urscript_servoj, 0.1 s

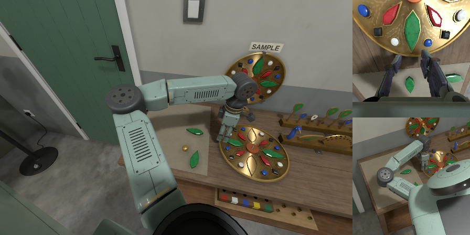R joints -58 101 84 115 77 91 29, 666 -6 833, 0 0 -100, -100 -7 0, 47. Torso joints 574. Base. Camera 231 33 1307, 65 29 -70, 41 -91 0
servoj([-1.0086, 1.7677, 1.4651, 2.0019, 1.3520, 1.5813, 0.4975])
rq_move(154)
set_torso([0.574])
set_base([0.000, 0.000, 0.0000])

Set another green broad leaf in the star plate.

servoj([-1.1162, 1.7566, 1.4603, 1.9986, 1.3598, 1.5905, 0.5862])
set_base([0.000, 0.000, -0.0001])
